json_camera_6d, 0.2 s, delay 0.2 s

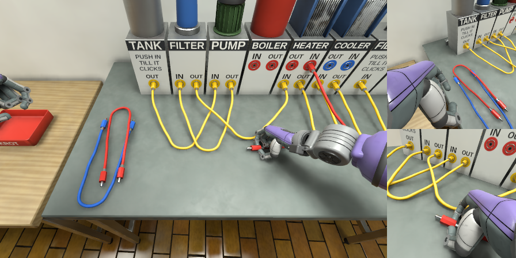R 205 69 591, -39 61 69, -14 -78 61, 2, tips 18 35 105, 19 59 106, 6 44 68, -10 40 61. L -397 -31 419, 41 75 52, -18 63 -75, 16, tips 17 -25 106, 17 -69 108, 6 -43 74, -10 -40 66. Base. Head 0 52. Camera 503, 0 -62 -79
{"right": {"position": [0.205, 0.069, 0.591], "rotation": [-0.911, -0.137, -0.390, -0.142, -0.782, 0.607], "gripper": 0.002, "thumb": [0.018, 0.035, 0.105], "index": [0.019, 0.059, 0.106], "middle": [0.006, 0.044, 0.068], "ring": [-0.010, 0.040, 0.061]}, "left": {"position": [-0.397, -0.031, 0.419], "rotation": [0.892, -0.218, -0.396, -0.181, 0.630, -0.755], "gripper": 0.016, "thumb": [0.017, -0.025, 0.106], "index": [0.017, -0.069, 0.108], "middle": [0.006, -0.043, 0.074], "ring": [-0.010, -0.040, 0.066]}, "base": [0.000, 0.000, 0.000], "head": [0.000, 0.906]}

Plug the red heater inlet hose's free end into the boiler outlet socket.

{"right": {"position": [0.206, 0.066, 0.588], "rotation": [-0.910, -0.139, -0.390, -0.142, -0.779, 0.610], "gripper": 0.000, "thumb": [0.021, 0.059, 0.090], "index": [0.024, 0.036, 0.091], "middle": [0.006, 0.044, 0.063], "ring": [-0.010, 0.042, 0.056]}, "left": {"position": [-0.397, -0.031, 0.420], "rotation": [0.892, -0.218, -0.396, -0.181, 0.630, -0.755], "gripper": 0.016, "thumb": [0.017, -0.025, 0.106], "index": [0.017, -0.068, 0.108], "middle": [0.006, -0.043, 0.074], "ring": [-0.010, -0.040, 0.066]}, "base": [0.000, 0.000, 0.000], "head": [0.002, 0.906]}
